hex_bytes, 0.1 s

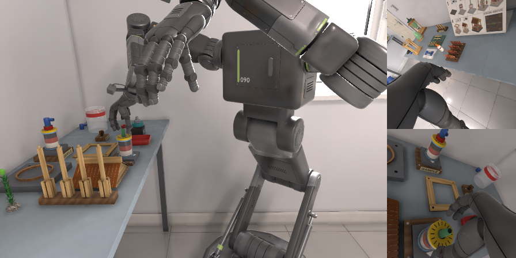R -290 287 914, -4 100 -1, -80 -2 60, 57, tips 15 3 124, 24 75 126, 6 76 126, -10 42 57, -22 41 52. L -40 68 418, 0 100 0, 66 0 75, 96, tips 15 12 123, 21 -106 124, 4 -106 125, -13 -107 122, -28 -104 102. Base. Camera 419, -1 31 95, 100 3 0

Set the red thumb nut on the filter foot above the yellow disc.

7AD8857497FF80183853E7FC80C80180082D8008008228008007F28288057EA8187FB8027FF800800800000800800800800800800800800800800800800800800800800800800
